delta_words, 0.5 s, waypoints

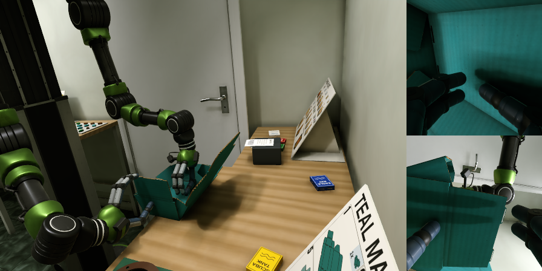R -224 347 608, 46 -17 87, -30 -95 -3, 86, tips 0 -50 146, 12 52 147, -12 52 147. L -121 423 721, -19 76 -62, 43 64 64, 15, tips 0 14 144, 12 -18 146, -12 -18 146. Base. Camera 1247, -4 31 95, 99 13 0

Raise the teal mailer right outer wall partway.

R left 64 up 1 near 84 tipaway 1 cw 9 tipleft 2 open 1t500498500i500500500m500500500 L down 10 away 2 tipaway 0 open 38t500538505i500500500m500500500 B500500500
